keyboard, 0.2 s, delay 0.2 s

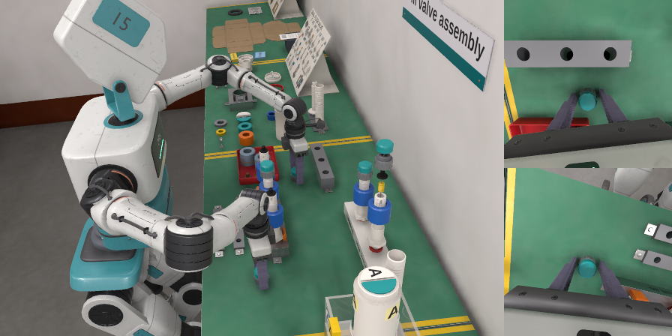R -58 978 888, 0 100 0, -20 0 98, 55. L 74 978 1336, 0 100 0, 22 0 -98, 56. Base. Camera 994, -5 57 82, 100 8 0

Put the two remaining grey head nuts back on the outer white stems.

R> x21 L> x22
